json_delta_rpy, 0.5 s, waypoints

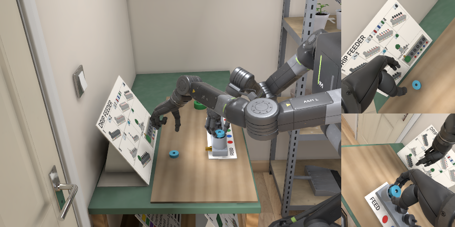R 438 -57 111, 0 0 -100, 92 39 0, 31, tips 15 21 124, 24 67 125, 6 66 125, -10 43 56, -22 42 51. L 636 -53 146, 0 0 -100, -92 39 0, 62, tips 15 -8 125, 24 -85 126, 6 -85 125, -10 -40 66, -21 -39 60. Base. Camera 565 1095 843, 4 -87 -49, -100 -1 -7

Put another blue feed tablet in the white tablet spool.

{"right": {"position": {"x": 0.4, "y": -2.3, "z": 7.9}, "rotation": {"roll": 0.1, "pitch": 0.3, "yaw": 0.5}, "grip": 0.42, "thumb": {"thumb_x": -0.1, "thumb_y": -5.2, "thumb_z": 0.2}, "index": {"index_x": 0.0, "index_y": 6.6, "index_z": 0.1}, "middle": {"middle_x": 0.0, "middle_y": 5.9, "middle_z": 0.3}, "ring": {"ring_x": -0.5, "ring_y": -0.4, "ring_z": 0.5}, "little": {"little_x": 0.4, "little_y": 0.0, "little_z": 0.0}}, "left": {"position": {"x": -0.1, "y": -0.2, "z": 0.0}, "thumb": {"thumb_x": 0.1, "thumb_y": -0.1, "thumb_z": 0.0}, "index": {"index_x": 0.1, "index_y": -0.2, "index_z": 0.0}, "middle": {"middle_x": -0.1, "middle_y": -0.8, "middle_z": -0.1}, "ring": {"ring_x": 0.0, "ring_y": -0.1, "ring_z": -0.4}, "little": {"little_x": 0.3, "little_y": 0.0, "little_z": 0.0}}, "base": {"forward": 0.0, "left": 0.1, "turn_left": 0.0}}
